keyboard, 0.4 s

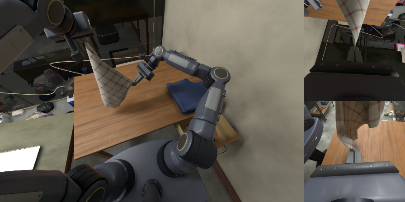R -104 509 454, -68 60 -43, -54 -1 84, 2. L -250 221 410, -19 69 70, -95 6 -32, 2. Base. Head -17 57. Camera 1504, 0 84 54, 100 0 0

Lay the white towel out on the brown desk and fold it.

R> d16 r21 w20 i4 e3 l5 x1 L> a24 f4 w5 k3 q12 l1 x2
